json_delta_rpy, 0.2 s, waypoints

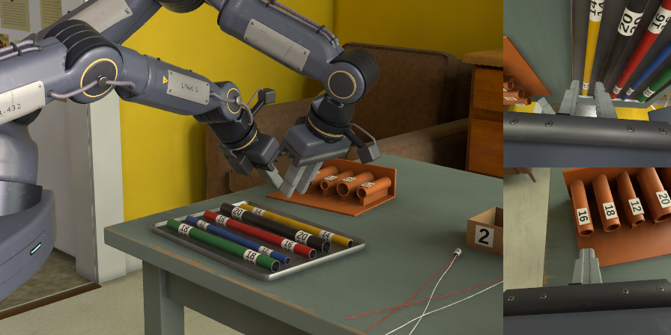R 463 458 812, 35 57 -75, 85 -53 -1, 0. L 530 278 856, -41 29 -87, -58 -82 0, 22. Camera 737 -1011 1236, -20 94 -26, 98 21 0

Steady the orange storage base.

{"right": {"position": {"x": 0.2, "y": -0.2, "z": 0.6}, "rotation": {"roll": 0.1, "pitch": -0.1, "yaw": 0.0}}, "left": {"position": {"x": -0.5, "y": -0.8, "z": -22.0}, "rotation": {"roll": -0.2, "pitch": -0.3, "yaw": 0.1}}}
